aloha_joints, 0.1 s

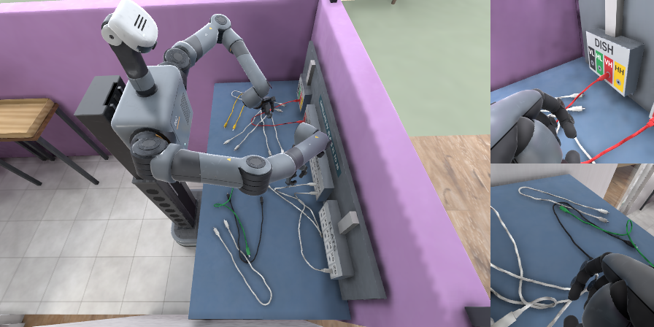R joints 82 31 -94 60 -88 94 27, 571 -112 114, 38 -15 -91, -85 -43 -28, 9, tips 18 29 108, 26 64 109, 6 44 75, -13 40 66. L joints 66 77 -82 123 -134 88 -20, 480 263 137, 39 -13 -91, -12 -99 9, 6, tips 18 -31 107, 25 -62 109, 6 -44 75, -13 -40 67. Torso joints 756. Base. Camera 372 -569 984, -3 53 -85, 100 -1 -4
[1.144, 1.349, -1.431, 2.145, -2.344, 1.533, -0.353, 0.06, 0.018, -0.031, 0.107, 0.025, -0.062, 0.109, 0.006, -0.044, 0.075, -0.013, -0.040, 0.067, 1.440, 0.534, -1.644, 1.055, -1.544, 1.636, 0.468, 0.09, 0.018, 0.029, 0.108, 0.026, 0.064, 0.109, 0.006, 0.044, 0.075, -0.013, 0.040, 0.066, 0.756, 0.000, 0.000, 0.000]

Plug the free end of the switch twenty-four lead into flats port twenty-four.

[1.145, 1.348, -1.430, 2.146, -2.344, 1.535, -0.352, 0.06, 0.018, -0.031, 0.107, 0.025, -0.062, 0.109, 0.006, -0.044, 0.075, -0.013, -0.040, 0.067, 1.404, 0.576, -1.588, 1.068, -1.462, 1.626, 0.710, 0.09, 0.018, 0.029, 0.108, 0.025, 0.065, 0.109, 0.006, 0.044, 0.074, -0.013, 0.040, 0.066, 0.756, 0.000, 0.000, 0.000]
